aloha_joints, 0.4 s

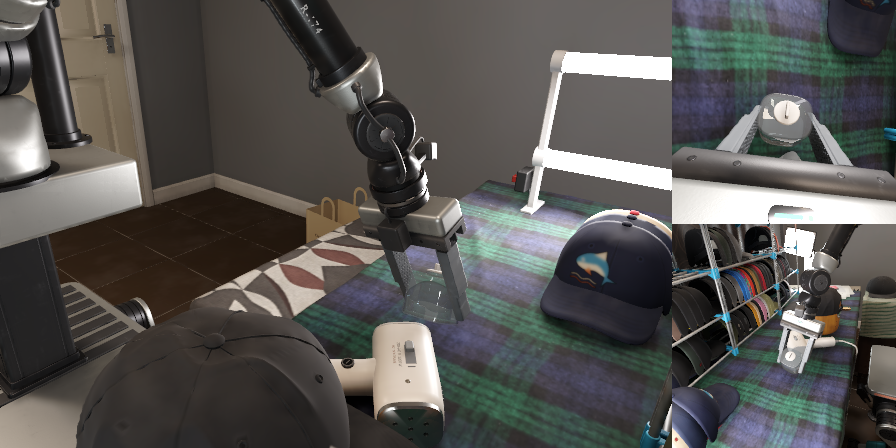R joints -16 51 20 98 -19 15 -41, 523 341 53, 21 30 -93, 98 -11 19, 72. Torso joints 157. Camera 767 -202 417, -57 72 -40, 78 62 2
[-0.273, 0.882, 0.343, 1.712, -0.340, 0.256, -0.720, 0.56, 0.157]

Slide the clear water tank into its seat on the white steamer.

[-0.679, 0.872, 0.035, 1.616, -0.524, 0.567, -0.616, 0.52, 0.157]
